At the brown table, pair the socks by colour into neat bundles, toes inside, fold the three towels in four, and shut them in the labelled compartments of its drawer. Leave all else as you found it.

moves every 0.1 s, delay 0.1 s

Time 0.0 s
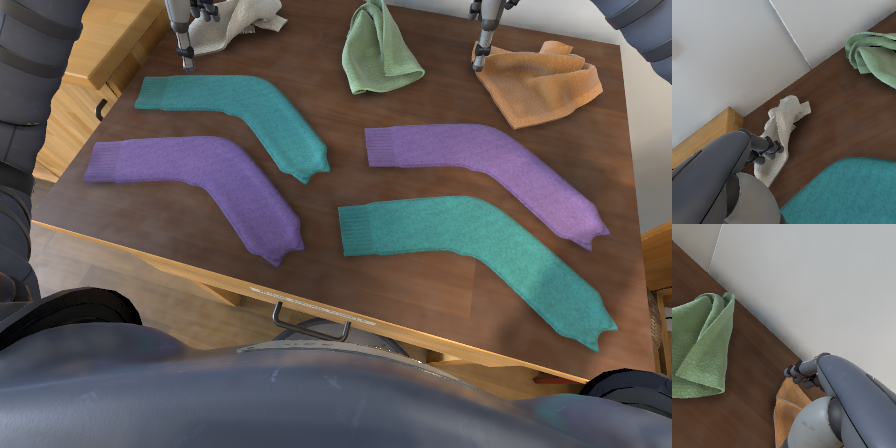C565 R555587368500600500515500599096t515488623i521606624m504606625r487607622l472604602e608564291 L447587368500600500485500401096t515512623i521394624m504394625r488393622l472396602e394585300 E508566

hold
E496490
E486466
E475439
E469425
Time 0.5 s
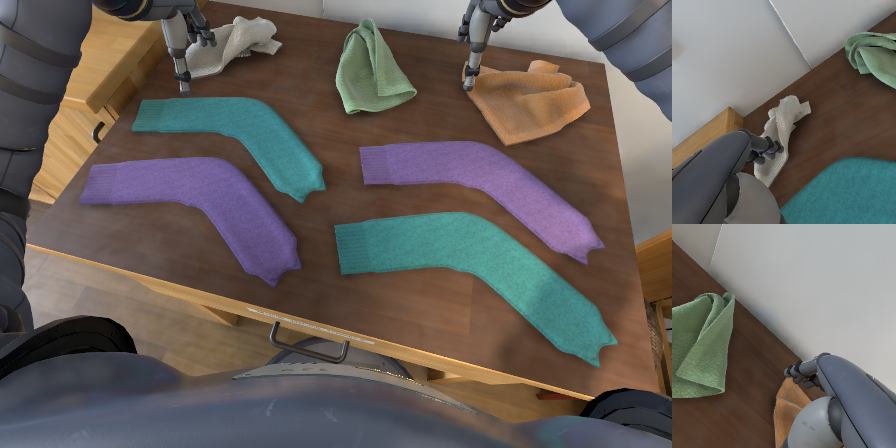C561 R551589369500600500512500599096t515488623i521606624m504606625r487607622l472604602e607565293 L442589365500600500488500401096t515512623i521394624m504394625r488393622l472396602e391587296 E506561

E473432
hold
hold
hold
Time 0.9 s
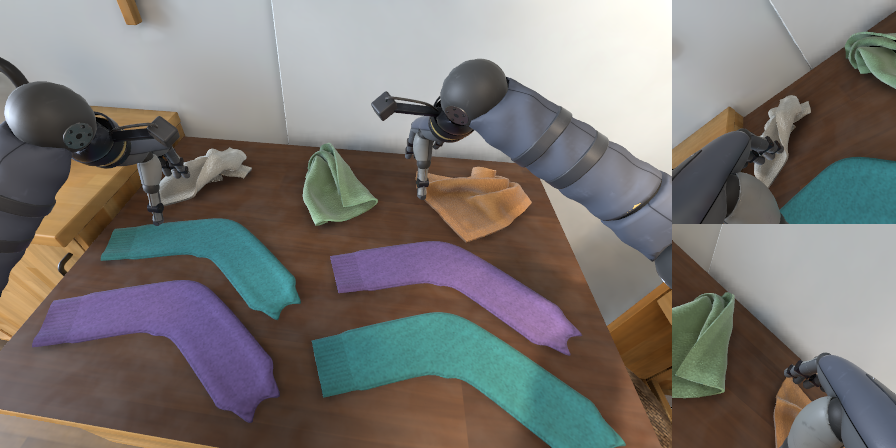C546 R536594370500600500501500600096t515488623i521606624m504606625r487607622l472604602e599571301 L429594355500600500499500400096t515512623i521394624m504394625r488393622l472396602e385592280 E500546

hold
hold
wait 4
Re500498499 Le500498498
hold
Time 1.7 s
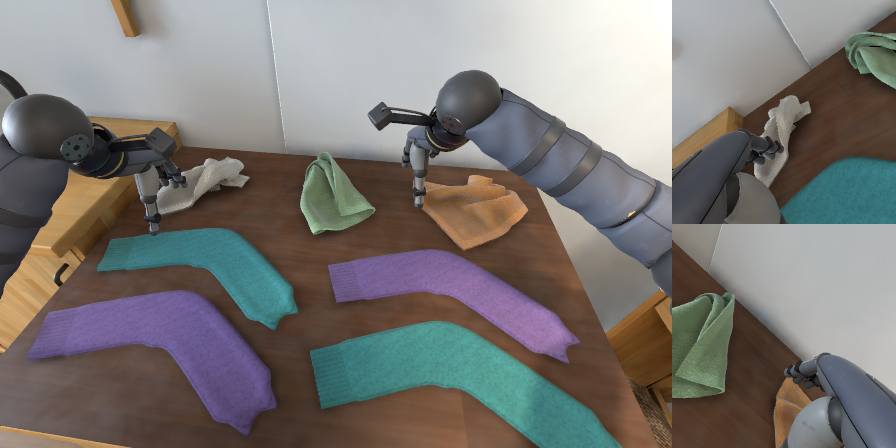C545 R536594370500600500501500600096t515488623i521606624m504606625r487607622l472604602e599571301 L428594354500600500499500400096t515512623i521394624m504394625r488393622l472396602e385592280 E500545

Re501496498 Le499496496
Re501495498 L500501500e499494494
R500501500e501494497 L500501500e499492493
Re502493497 Le499492493
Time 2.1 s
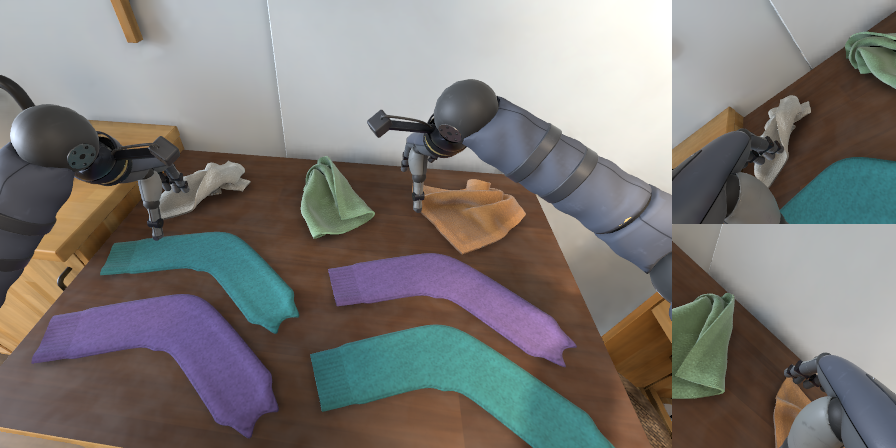C545 R536598370500600500501500600096t515488623i521606624m504606625r487607622l472604602e599573301 L428598354500600500499500400096t515512623i521394624m504394625r488393622l472396602e385594278 E500545

Re502492497 Le499491493
Re501492497 Le499490493
Re501491497 Le499489492
Re501489496 Le499488491
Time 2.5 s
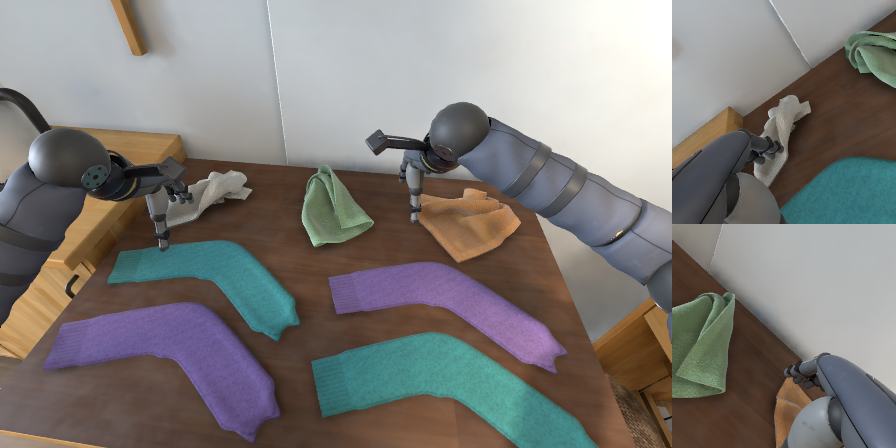C545 R536605370500600500501500600096t515488623i521606624m504606625r487607622l472604602e600576300 L428605354500600500499500400096t515512623i521394624m504394625r488393622l472396602e384596275 E500545

Re501489496 Le500487491
Re501489496 Le500487491
Re501489496 Le500487492
Re500489496 Le500487492
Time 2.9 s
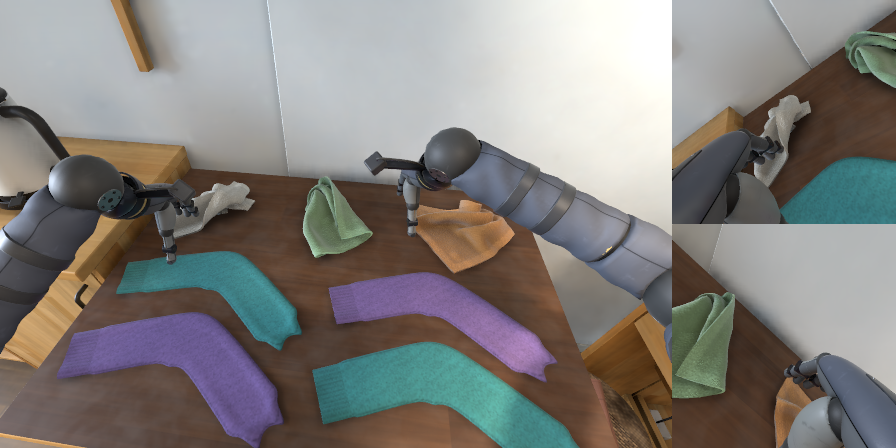C545 R536614370500600500501500600096t515488623i521606624m504606625r487607622l472604602e600580298 L428614354500600500499500400096t515512623i521394624m504394625r488393622l472396602e384599271 E500545

Re500489496 Le501487492
Re500488496 Le501486492
Re500488496 Le501485492
Re499487496 Le501485493
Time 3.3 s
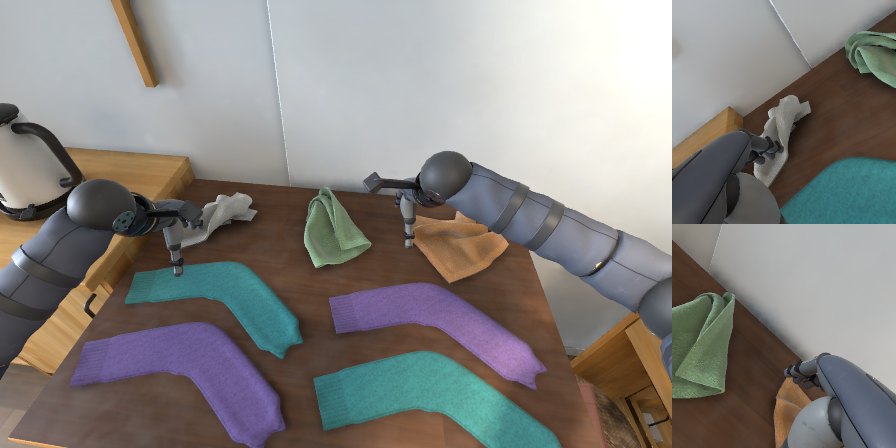C545 R536623370500600500501500600096t515488623i521606624m504606625r487607622l472604602e600584296 L428623354500600500499500400096t515512623i521394624m504394625r488393622l472396602e385602268 E500545

Re499488496 Le501486493
Re499488497 Le502486493
Re499488497 Le502486494
Re499488497 Le502486494
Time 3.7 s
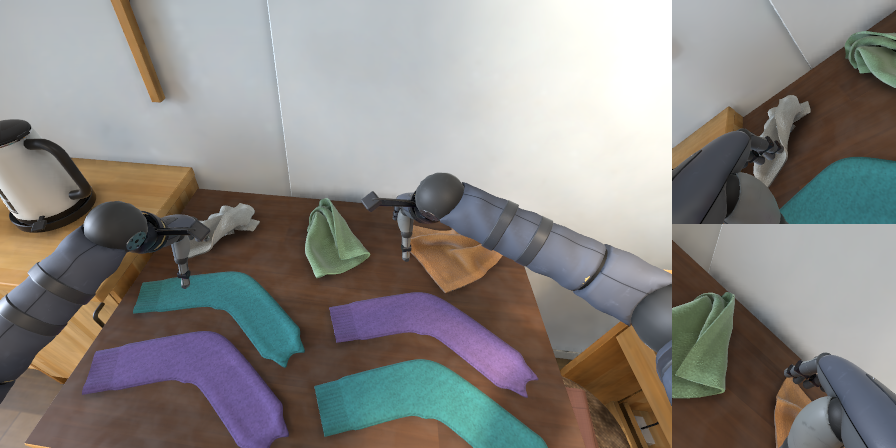C545 R536632370500600500501500600096t515488623i521606624m504606625r487607622l472604602e599588295 L428632354500600500499500400096t515512623i521394624m504394625r488393622l472396602e385605265 E500545

Re499489497 Le502487495
Re499491497 L500499500e502489496
R500499500e499493498 Le502491497
Re499494498 Le501493497
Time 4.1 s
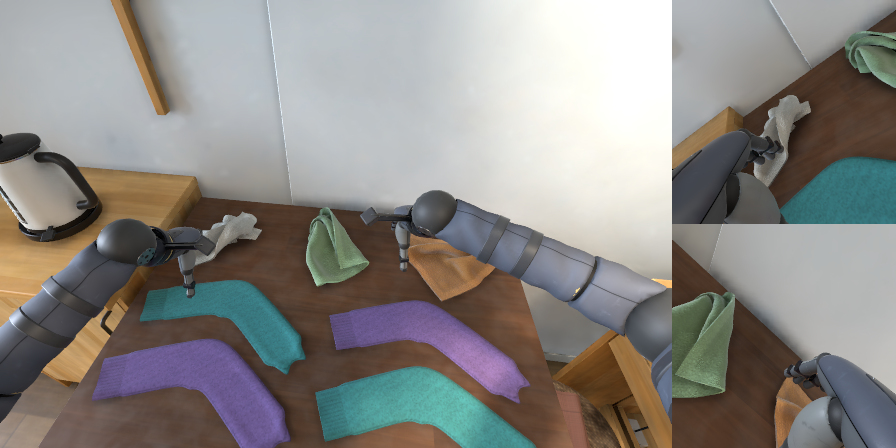C545 R536640370500600500501500600096t515488623i521606624m504606625r487607622l472604602e599591294 L428640354500600500499500400096t515512623i521394624m504394625r488393622l472396602e386607263 E500545

Re499495499 Le501494498
hold
Re500497499 Le501497499
hold
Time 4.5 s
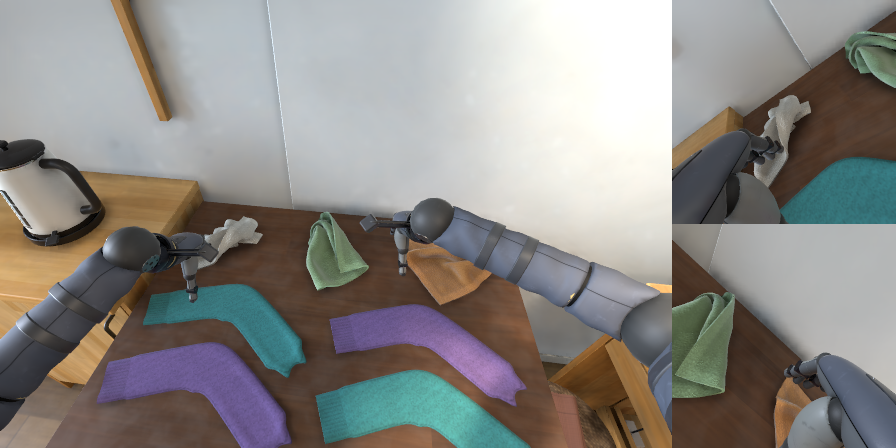C545 R536644370500600500501500600096t515488623i521606624m504606625r487607622l472604602e598592293 L428644354500600500499500400096t515512623i521394624m504394625r488393622l472396602e387608262 E500545

hold
hold
hold
E499503
E499519
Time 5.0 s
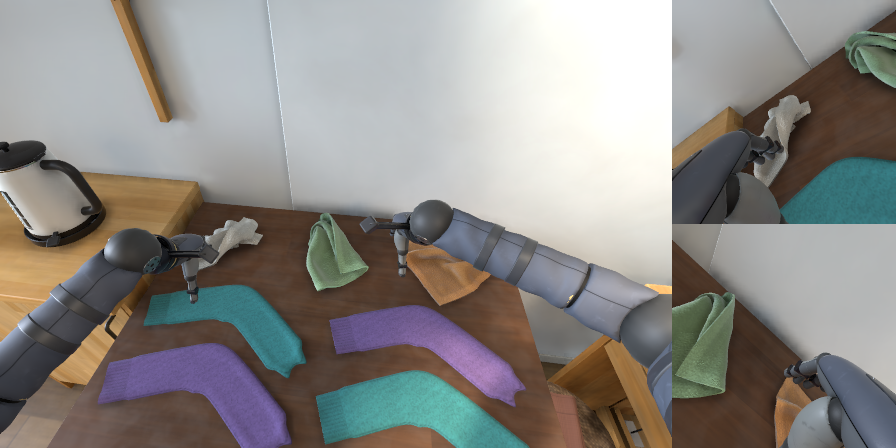C545 R536644370500600500501500600096t515488623i521606624m504606625r487607622l472604602e598592293 L428644354500600500499500400096t515512623i521394624m504394625r488393622l472396602e387609261 E500545

E500544
E500563
E500562
E500542
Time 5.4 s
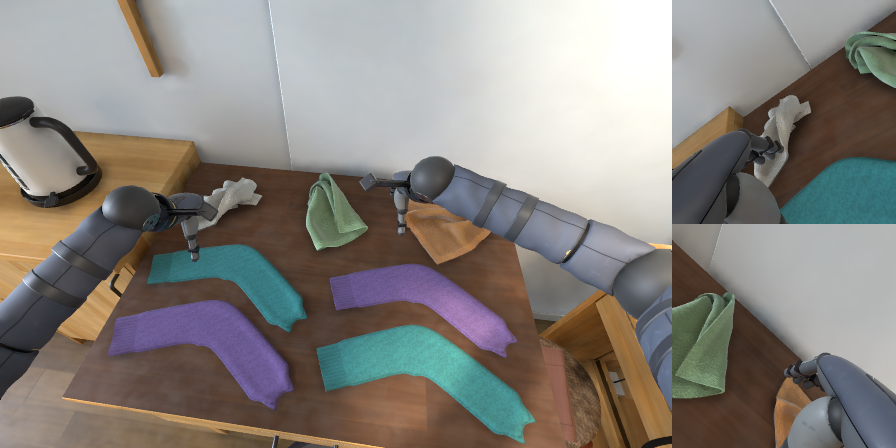C554 R535641372500600500500500600096t515488623i521606624m504606625r487607622l472604602e598589295 L428641356500600500500500400096t515512623i521394624m504394625r488393622l472396602e387606263 E500554

hold
hold
hold
hold
